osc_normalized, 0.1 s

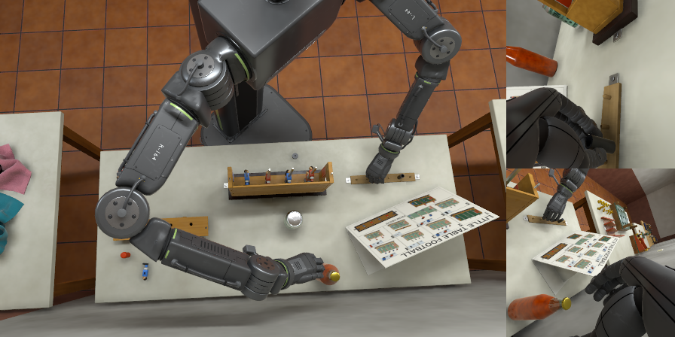R 503 -321 988, 33 -9 -94, 26 97 0, 50, tips 13 8 104, 18 71 105, 4 71 105, -11 71 102, -23 73 91. L 485 102 674, 34 3 -94, -9 100 0, 5, tips 12 -29 104, 17 -49 106, 3 -44 104, -10 -42 102, -24 -44 92. Base. Camera 387 -371 1946, -16 14 -98, 68 73 0

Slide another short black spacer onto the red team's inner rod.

[0.000, 0.000, 0.000, 0.000, 0.000, 0.000, -0.26, 0.000, 0.000, 0.000, 0.000, 0.000, 0.000, 0.000, 0.000, 0.000, 0.000, 0.000, 0.000, 0.000, 0.000, 0.000, 0.000, 0.000, 0.000, 0.000, 0.000, 0.000, 1.00, 0.000, 0.000, 0.000, 0.000, 0.000, 0.000, 0.000, 0.000, 0.000, 0.000, 0.000, 0.000, 0.000, 0.000, 0.000, 0.000, 0.000, 0.000]
